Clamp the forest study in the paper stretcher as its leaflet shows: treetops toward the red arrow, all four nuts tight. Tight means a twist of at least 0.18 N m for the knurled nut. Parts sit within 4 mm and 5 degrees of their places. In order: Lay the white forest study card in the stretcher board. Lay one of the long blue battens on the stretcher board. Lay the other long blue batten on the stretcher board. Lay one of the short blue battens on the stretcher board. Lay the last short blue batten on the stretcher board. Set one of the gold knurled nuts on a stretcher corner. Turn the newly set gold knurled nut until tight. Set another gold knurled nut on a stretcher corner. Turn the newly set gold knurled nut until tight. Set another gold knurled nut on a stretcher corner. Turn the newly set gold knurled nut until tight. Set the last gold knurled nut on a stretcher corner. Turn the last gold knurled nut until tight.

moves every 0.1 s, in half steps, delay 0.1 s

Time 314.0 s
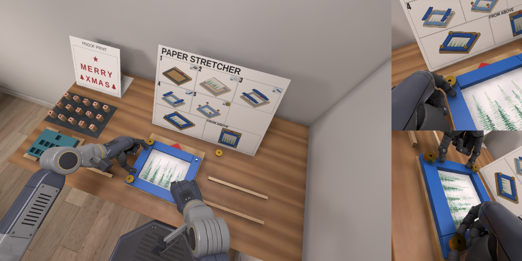C562 R494659270499600500457500590013t517528607i518566607m506544569r490542562l479541556e518611172 L457656304539591484463500407047t517495623i515410624m507457574r490460566l479461559e404614214

Rt490501500i510498500 Lt498492501
Rt488502500i512495500
Rt490504500i508495500
Rt496505500i502494500 Li499503501
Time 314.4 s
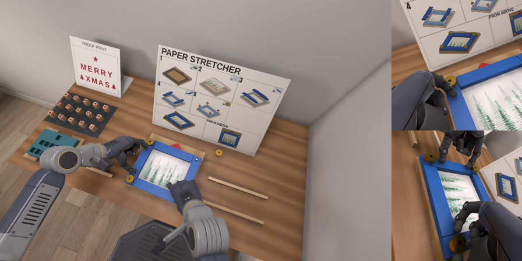C562 R493659270499600500457500590014t508527607i528566608m506544569r490542562l479541556e518611172 L457656304539591484463500407047t517495624i515410624m507457574r490460566l479461559e405614214

Rt502507499i497493499
Rt505508499i495492498
Rt506506499 Lt498491500
Rt506504499
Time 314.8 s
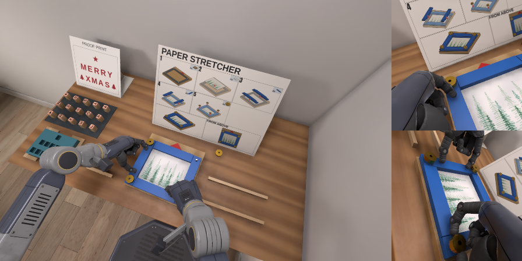C562 R493659270500600500457500590005t505532607i529560608m506544569r490542562l479541556e518611172 L457656304539591484463500407047t517495624i515411625m507457574r490460566l479461559e404614214

Rt506504498i496496498
Rt507504498
Rt508503498i495497497
Rt508503497i494496497 Li500503499
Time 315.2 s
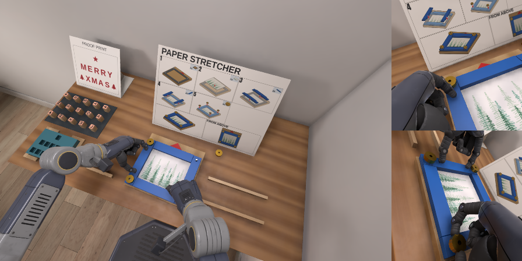C562 R493659270500600500457500590006t507532608i527561608m506544569r490542562l479541556e518611172 L457656304539591484463500407047t517495624i515411625m507457574r490460566l479461559e404614214

Rt509503497i494496497 Lt498491499
Rt508503497i495494497
Rt507504497
Rt503498499i498499499 Lt498492500
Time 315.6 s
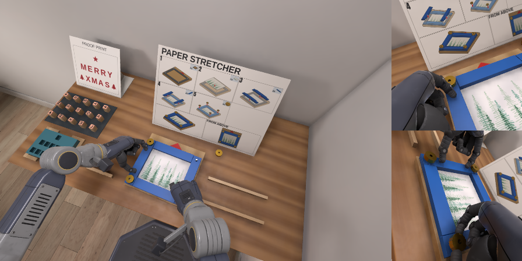C562 R494659270499600500457500590009t515530608i520565608m506544569r490542562l479541556e518611172 L457656304539591484463500407045t517494623i515412623m507457574r490460566l479461559e405614214

Rt501497499i499503499
Rt500496499i500504499 Li500501501
Rt497498500i503503500 Lt496492500
Rt492500500i508500500
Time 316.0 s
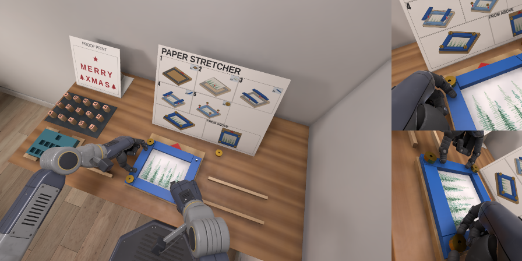C562 R493659270499600500457500590014t517527607i518567607m506544569r490542562l479541556e518611172 L457656304539591484463500407044t518493623i515412624m507457574r490460566l479461559e404614214

Rt488502500i512496500 Lt496492500i499500500
Rt488503500i510495500
Rt494504500i505495500
Rt500507499i499494499 Li500500501
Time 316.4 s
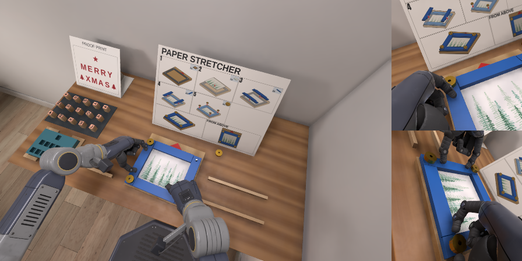C562 R493659270499600500457500590012t506527607i530565608m506544569r490542562l479541556e518611172 L457656304540591485463500407043t517492623i515412624m507457574r490460566l479461559e404614214

Rt505508499i496492498 Li500499501
Rt506507499i495493498
hold
Rt506504498i496496498 Lt496494500
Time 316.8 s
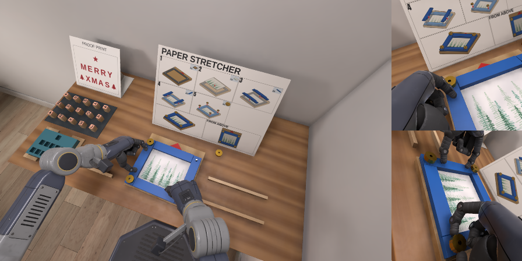C562 R493659270500600500457500590005t505532607i529560607m506544569r490542562l479541556e518611172 L457656303540591485463501407042t517491623i515412625m507457574r490460566l479461559e404614214

Rt507504498i496496498 Li500498500
Rt507504498i495497498
Rt508503497i494496497
Rt508503497i494495497 Li500498499
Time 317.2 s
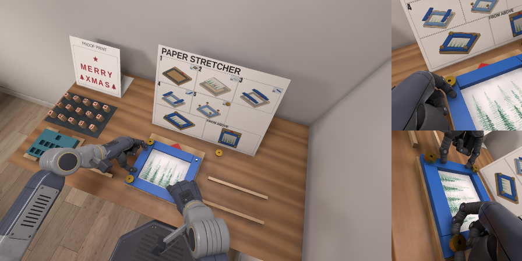C562 R493659270500600500457499590007t509532608i526562608m506544569r490542562l479541556e518611172 L457656303540591485463501407042t517491623i515411625m507457574r490460566l479461559e404614214

R500502504t508503497i495494497 Lt496495500
Ri496493497
Rt503498499i498499499
Rt501498499i499501499
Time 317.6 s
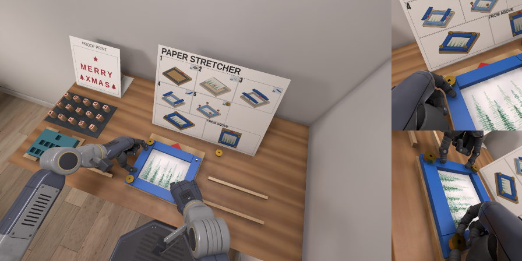C562 R494659270499600500457499590010t516530608i519565608m506544569r490542562l479541556e518611172 L457656303539591484463500407043t517491623i515411624m507457574r490460566l479461559e404614214

Rt501497499i500504499
Rt499498500i502503500 Lt496495501
Rt494499500i506501500
Rt489501500i510498500 Lt496496501i500498501
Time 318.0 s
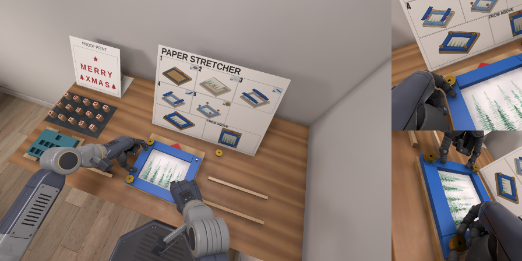C562 R493659270499600500457499590015t517526607i518568607m506544569r490542562l479541556e518611172 L457656303539591484463500407043t517491623i515411624m507457574r490460566l479461559e404614214

Rt487503500i511496500 Lt496496500
Rt491504500i507495500
Rt498505500i502494500 Lt496497500
Rt503507499i497492498 Li500499500
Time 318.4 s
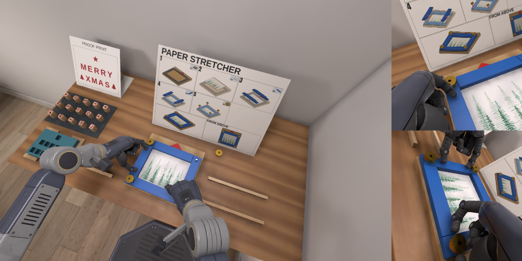C562 R493659270500600500457500590011t504529607i530564608m506544569r490542562l479541556e518611172 L457656304539591484463500407043t518492624i515410624m507457574r490460566l479461559e404614214

Rt506508499i496492498 Lt495498500
Rt506505499i496495498
hold
Rt506504498i495497498 Lt495498499i500499499
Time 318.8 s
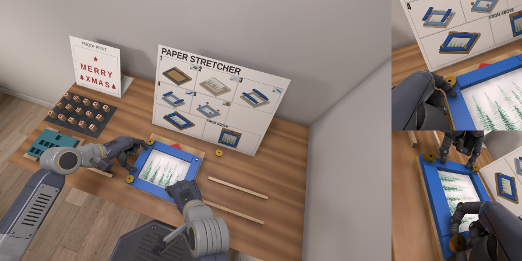C562 R493659270500600500457500590004t506532607i529559608m506544569r490542562l479541556e518611172 L457656304540591484463500407043t518492624i515411625m507457574r490460566l479461559e404614214

Rt507504498i495497498
Rt508503498i495497498 Lt495499500
Rt508503497i494496497
Rt508503497
